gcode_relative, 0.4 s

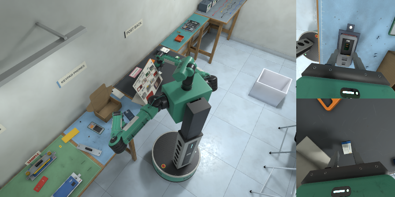R 751 -125 47, 0 0 -100, 30 -95 0, 45. L 216 529 47, -1 0 -100, 86 51 0, 49. Base. Camera -702 619 1622, 57 -23 -79, -40 -92 -2

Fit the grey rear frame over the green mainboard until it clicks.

T2 G91 G1 X-0.6 Y0.0 Z-0.9 A0.0 B0.0 C0.0 S45.5
